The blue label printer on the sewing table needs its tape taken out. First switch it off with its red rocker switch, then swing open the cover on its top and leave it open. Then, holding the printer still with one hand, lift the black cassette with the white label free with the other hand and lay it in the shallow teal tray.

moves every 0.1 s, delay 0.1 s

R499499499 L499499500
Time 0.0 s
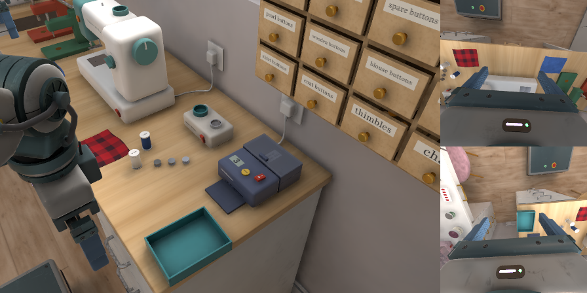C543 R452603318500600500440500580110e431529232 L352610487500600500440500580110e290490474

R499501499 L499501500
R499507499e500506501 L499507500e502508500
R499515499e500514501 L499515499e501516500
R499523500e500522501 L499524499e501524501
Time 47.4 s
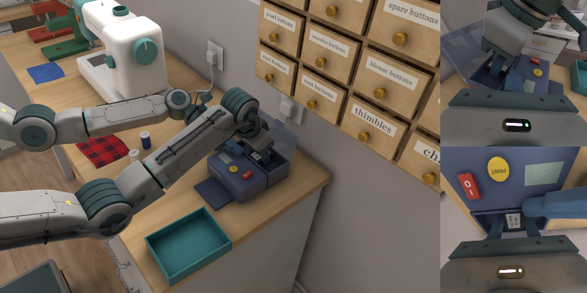C543 R526672423530593523440500580044e440644359 L513666420578536449445502417000e384643419

hold
hold
hold
R499502500499500500510 L494499498500503503500
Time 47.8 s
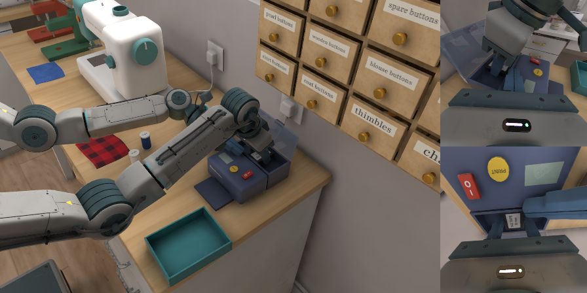C543 R526672423530593523440500580044e440645359 L513666420578536449445502417000e384643419

L490498497500506504500
L490499497500506504500
R499502500500500499500
R499501500501500498500
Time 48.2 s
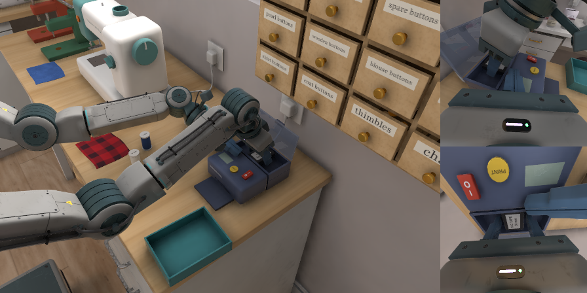C543 R526673423530593522440500580054e440645359 L511666419574539446441500419000e384642420

R500502499502501497500 L498500499
R500503500 L498501500
R500503500501500498460 L498502500
R500502500500500499460 L498503500
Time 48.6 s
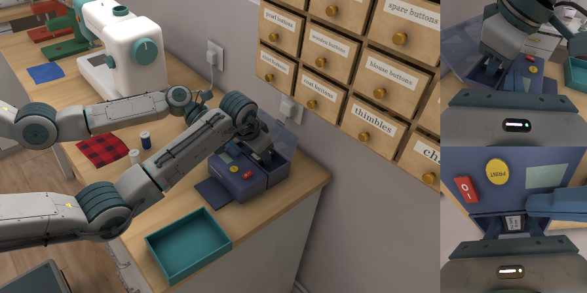C543 R527673423532592524441500581054e439646358 L511666419574539445440500420000e384642420

R499501500500500500460 L498504500
L498505500
L498507500
R500501500500500500490 L498510499501500502500
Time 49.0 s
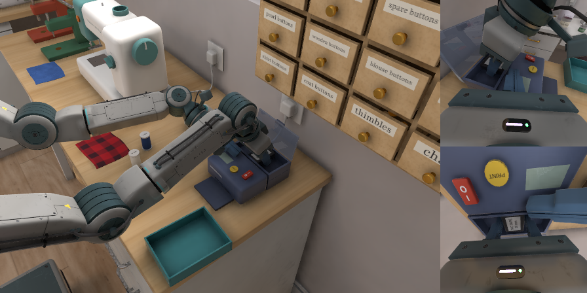C543 R527674423533591524441500581045e438647358 L511666419574539445440500420000e384642421

R500500500500500500490 L497515499502500503500
R500498500500500500490 L497519499
R500496500500500499500 L497524499502500504500
R501493500 L497527499502500505500
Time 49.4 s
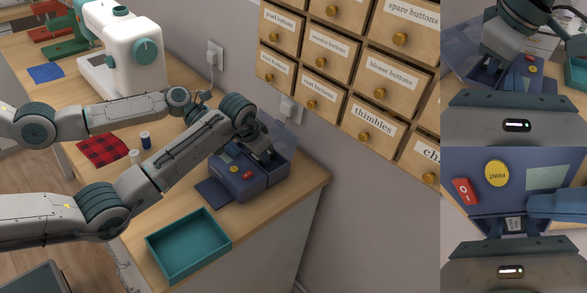C543 R527674423533591524441500581044e439646358 L511666419574539445440501420000e384642420

R501491501 L496530499
R501488501 L495532499
R502486501501500498500 L495534499503500507500
R502484501
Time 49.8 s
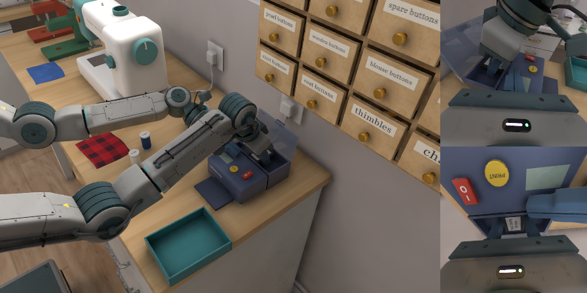C543 R527674423533591524441500581044e439646358 L511666419575538445440502420000e384642421

R502482501
hold
hold
hold
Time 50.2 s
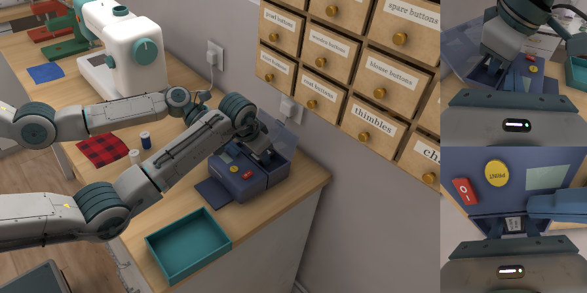C543 R527674423533591524441500581044e439647358 L511666419575538445440502420000e384642421

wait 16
R502482502
hold
hold
R503481500502500498500
R504481499503500499500
R505480498504500499500 L495534498
R506480497505500500500
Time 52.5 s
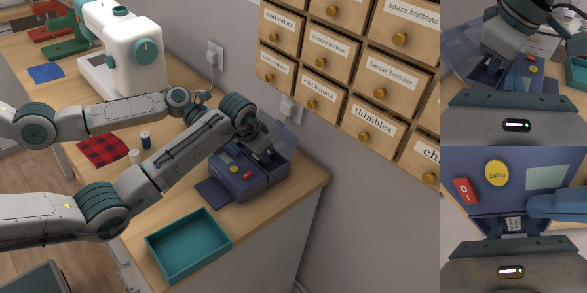C543 R527674423533591524441500581044e439647358 L511666419575538445440502420000e384642421

R507480497
R507480496505499500500
R507480497
R507480497505498500500
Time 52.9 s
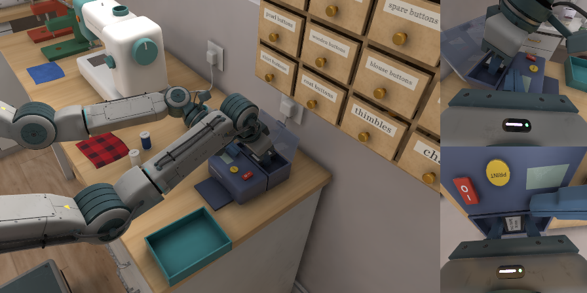C543 R527673422532591525442498582044e439647357 L511666419575538445440502420000e384642421

hold
R506481499504498499500
hold
R505481500 L495534498
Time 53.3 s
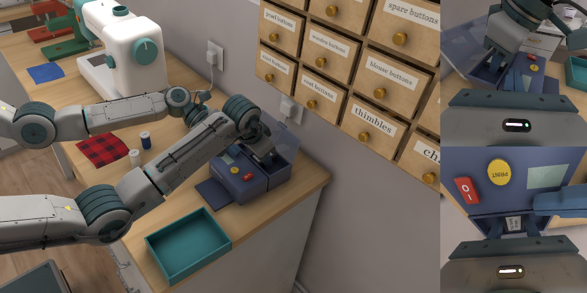C543 R528673422531591526443496582044e440646356 L511666419575538445440502420000e384642421

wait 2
R505481501
R504480502502498497500
R503480503501498496500
R502480505500498496500
R501480506500498496500
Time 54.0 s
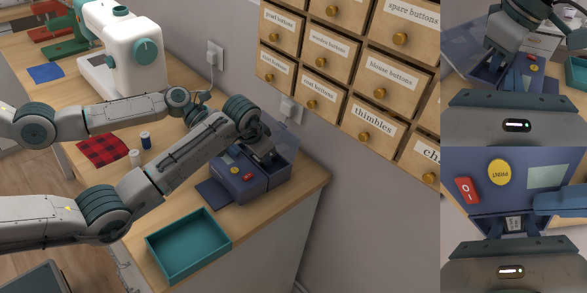C543 R528673422531591526442496582044e440646356 L511666419575538445440502420000e384642421

R500480507500498496500 L495534498
R500480506
R499481506500500497500
R497470503
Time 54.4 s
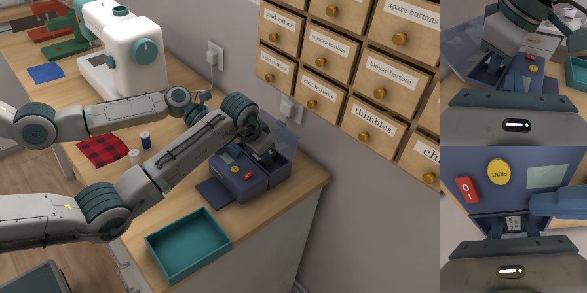C543 R527673423533591525441500580044e439646357 L511666419575538445440502420000e384642421

hold
hold
R499476503
R499478503503500498500 L494538496
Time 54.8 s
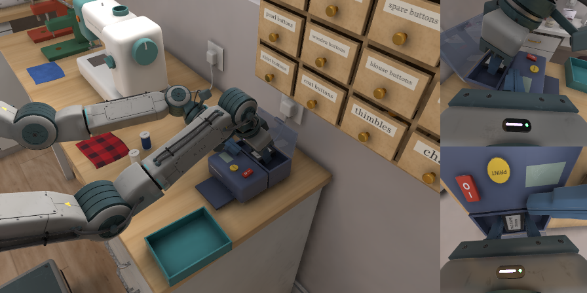C543 R527671423533591523441502581045e439646358 L511665420575537445440503420000e384642421

R499477503
hold
hold
hold
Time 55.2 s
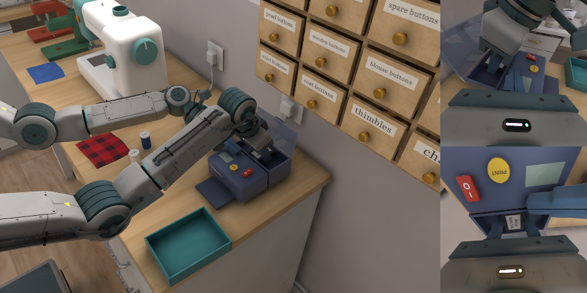C543 R527671423534591523441502581044e439646358 L511665420575537445440503420000e384642421

hold
R499478502
hold
hold
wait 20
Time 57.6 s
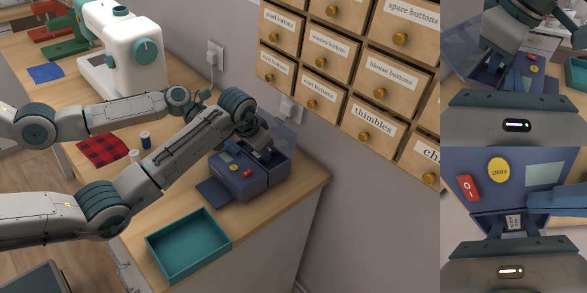C543 R527670423534591523441501581044e439646358 L511665420575537445440503420000e384642421

R499478503
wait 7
R500481502
R500484502
R499486502
R499487503
R499488503
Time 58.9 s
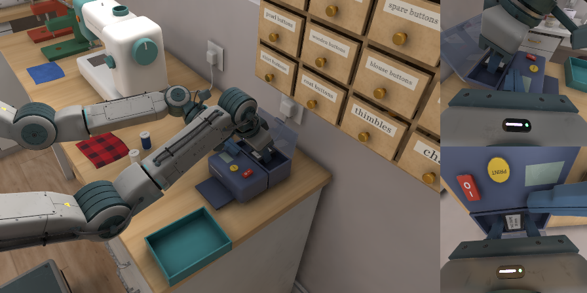C543 R527670423534591524441501581044e439646358 L511666420575537445440503420000e384642421

R498489503
hold
hold
hold
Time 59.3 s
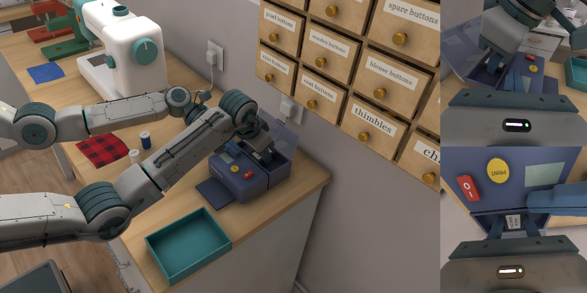C543 R527671423533591525441500581044e439646358 L511666419575538445440502420000e384642421

R498486502
hold
hold
hold
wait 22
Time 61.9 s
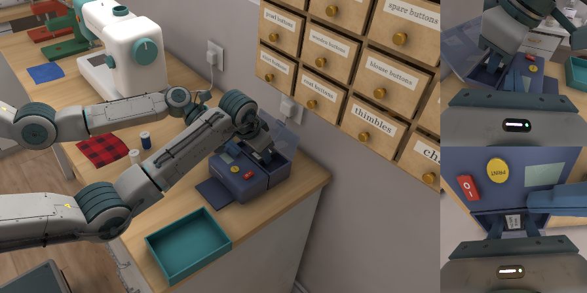C543 R527671423533591524441500580044e439646358 L511666419575538445440502420000e384642421

hold
hold
hold
hold
hold
hold
hold
hold
hold
hold
hold
hold
hold
hold
hold
R498485502
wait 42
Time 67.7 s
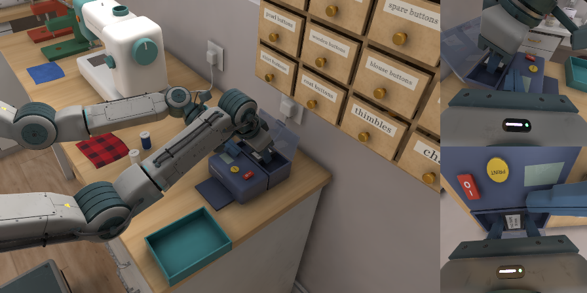C543 R527671423534591524441501581044e439646358 L511666419575538445440502420000e384642421

hold
hold
R499486502
hold
hold
hold
hold
hold
hold
hold
R499485502
hold
R499484501
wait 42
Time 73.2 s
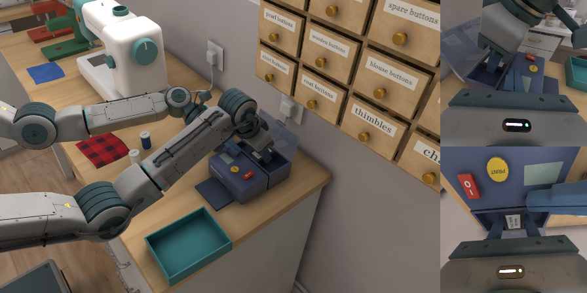C543 R527671423534591524441501581044e439646358 L511666419575538445440502420000e384642421

hold
hold
hold
hold
hold
hold
hold
hold
hold
hold
R499486502
hold
R499485501
R499484501
hold
L494534498
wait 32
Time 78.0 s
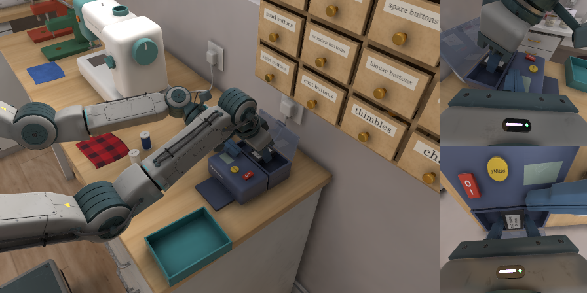C543 R527670423534591524441501581044e439646358 L511666419575538445440502420000e384642420

hold
hold
hold
hold
hold
hold
hold
hold
hold
hold
hold
hold
hold
hold
hold
hold
hold
hold
hold
hold
hold
R499485501
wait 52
R499485501
R499484501
hold
hold
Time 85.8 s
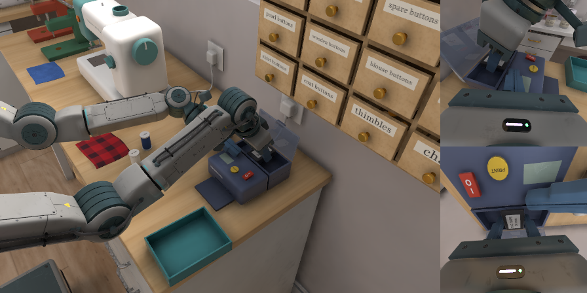C543 R527670423534591524441501581044e439646358 L511666419575538445440502420000e384642421

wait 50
R500485501
R500484501
hold
hold
hold
hold
hold
hold
hold
hold
hold
hold
hold
hold
hold
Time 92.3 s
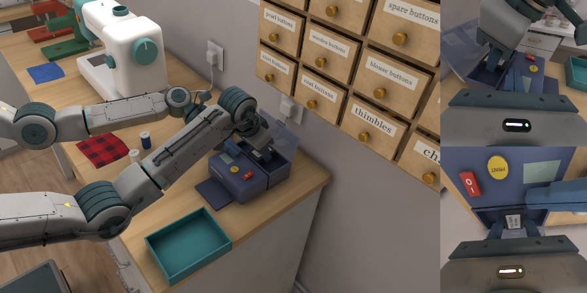C543 R527669423534591524441501581044e439646358 L511666419575538445440502420000e384642420

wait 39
R500485501
R500484501
hold
hold
hold
hold
hold
hold
hold
hold
hold
hold
hold
hold
hold
hold
hold
hold
hold
hold
hold
hold
hold
hold
hold
hold
hold
hold
hold
hold
hold
hold
hold
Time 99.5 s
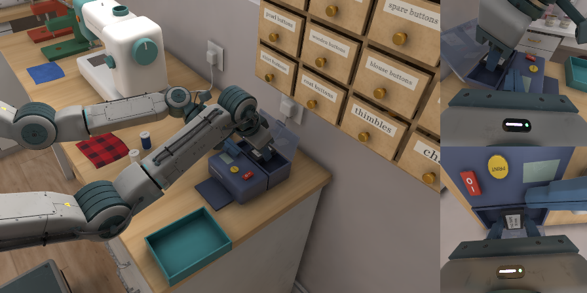C543 R527669423534591524441501581044e439646358 L511666419575538445440502420000e384642420

hold
hold
hold
hold
hold
hold
hold
hold
hold
hold
hold
hold
hold
hold
hold
hold
hold
hold
hold
hold
hold
R500485501
R500484501
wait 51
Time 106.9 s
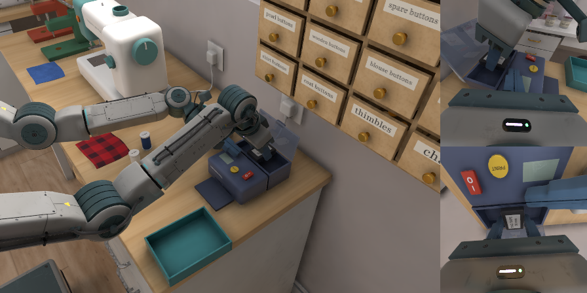C543 R527668423534591524441501581044e439646358 L511666419575538445440502420000e384642421

hold
R500485501
R500484501
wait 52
R500485501
R500484501
hold
hold
hold
hold
hold
hold
hold
hold
hold
hold
hold
hold
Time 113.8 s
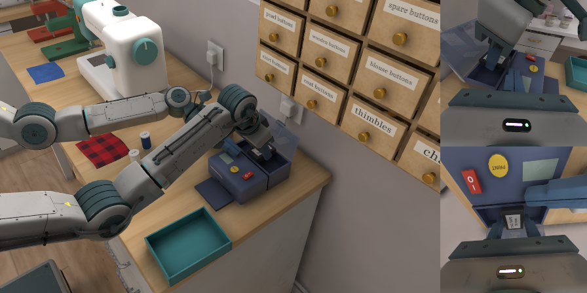C543 R527668423534591524441501581044e439645358 L511666419575538445440502420000e384642421

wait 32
R500485501
hold
hold
hold
hold
hold
hold
hold
R500484501
hold
hold
hold
hold
hold
hold
hold
hold
R500484501
hold
hold
hold
hold
hold
hold
hold
hold
hold
hold
hold
hold
hold
hold
hold
hold
hold
hold
hold
hold
hold
hold
hold
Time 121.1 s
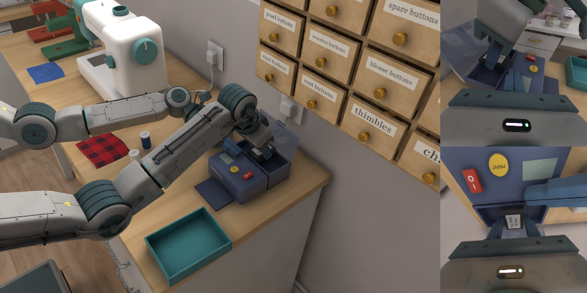C543 R527667423534591524441501581044e439645358 L511666419575538445440502420000e384642420

hold
hold
hold
hold
hold
hold
hold
hold
hold
hold
hold
hold
hold
hold
hold
hold
hold
hold
hold
hold
R500484501
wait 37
R500484501
hold
hold
hold
hold
hold
hold
hold
hold
hold
hold
hold
hold
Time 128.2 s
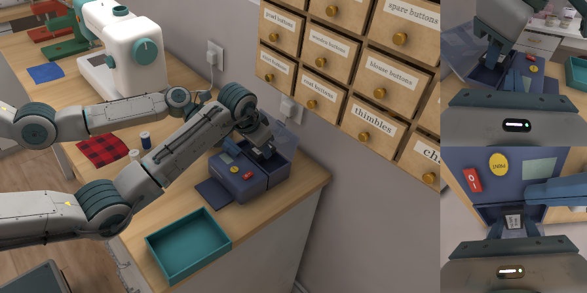C543 R527667423534591524441501581044e439645358 L511666419575538445440502420000e384642420

hold
hold
hold
R499506499
R506527502
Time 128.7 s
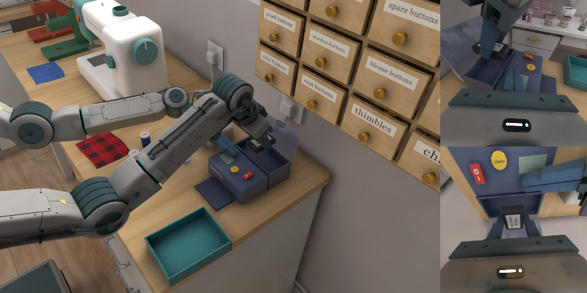C543 R525659423536589526441501581044e440644359 L509666419575538445440503420000e384642421

hold
R504517501
hold
hold
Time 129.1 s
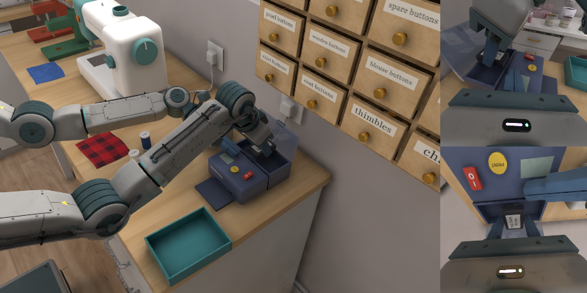C543 R526665423536590526441501581044e439645358 L510666419575538445440502420000e385641421

R504505501
R504503501
R504498500500500500500
R503493499501500499500
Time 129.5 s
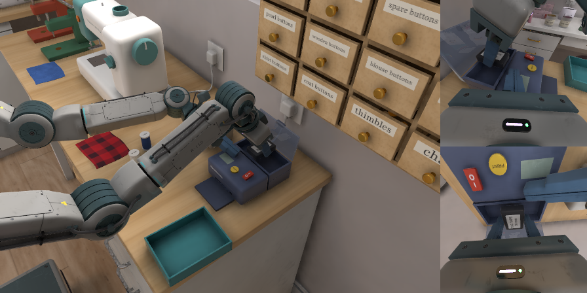C543 R526665423535590525441501581044e439645358 L510666419575538445440502420000e385641421

R502490498502500498500
R502489496502501498500 L499532499502500507500
R501489493502501497500 L499527500501500506500
R498490486502501497500 L500522500
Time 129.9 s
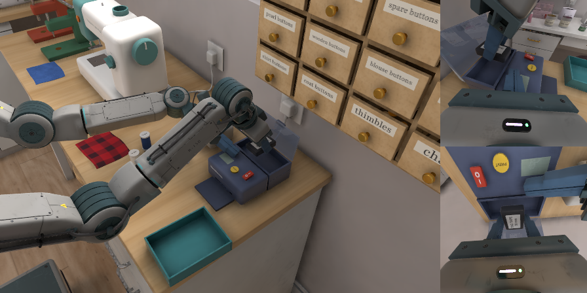C543 R526660422538588527441500581044e439646358 L510666419575538445440502420000e384641421

R494492477503501497500 L501515500501501505500
R491491470503501497500 L501508499501501504500
R487492466503501497500 L500502499
R481493463502501497500 L499495500501500503500
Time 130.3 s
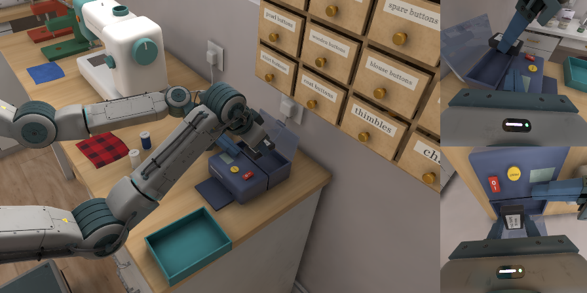C543 R524657414542586530442500582044e437653352 L511666419574538444439501420000e384641421

R474495459 L499488500500500502500
R467498454499501500500 L497481503502500500500
R462500451 L493475507506500500500
R459502450499501502500 L488474511510500500500
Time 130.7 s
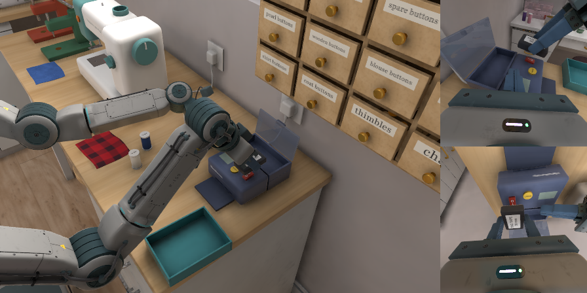C543 R515656399544584530443500582044e434663342 L511663420573540445439501420000e384642420

R458503450 L486474514512501500500
R459504449499501502500 L484472516513502499500
R459506449 L481467517514503497500
R459510452498501503500 L477463517514503496500
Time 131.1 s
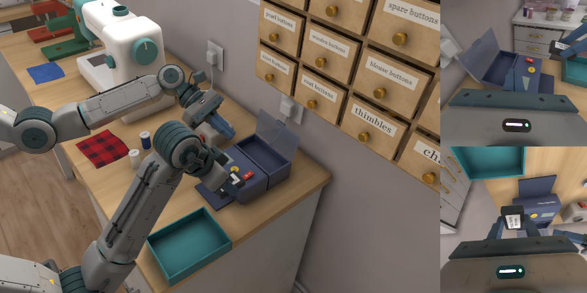C543 R502657382543585529444500583044e429672326 L506654425573547450438512422000e383644419

R461516456498500503500 L473461517515503495500
R464522462497500504500 L471462516514502495500
R468527467497501505500 L471465516513501495500
R474525475497501505500 L474472513510501496500
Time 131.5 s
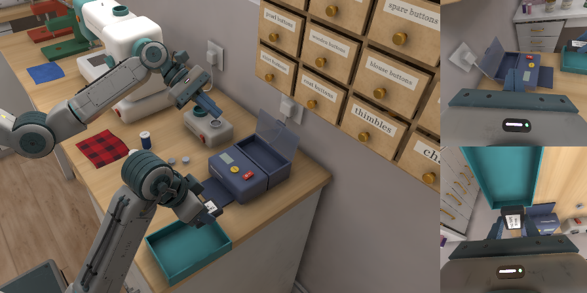C543 R489662367541587527444500583044e425677306 L497641430574551456437529427000e382647418

R481519482 L480480510508500497500
R488511490 L487487506
R494505495499500501500 L494493503502500499500
L497497501
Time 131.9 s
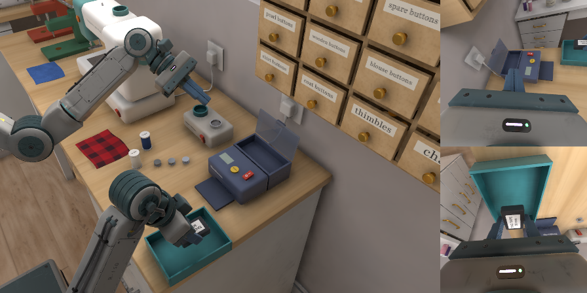C543 R483669361538589525445500583044e420680295 L491634434576552461439537430000e380649417

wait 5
R498498500
hold
hold
hold
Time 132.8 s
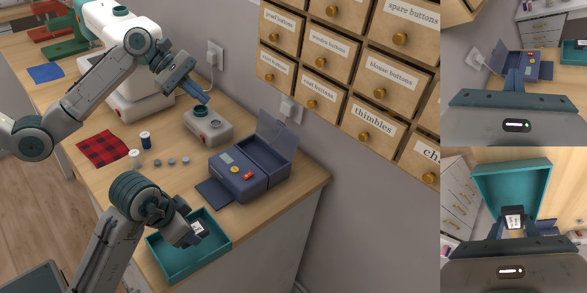C543 R483669360537590524445500583044e419680295 L491634434576552461438537431000e380650418

R498502500
R497508500500500501500
R496516500499500501500
R495521500499501502500
R496520500
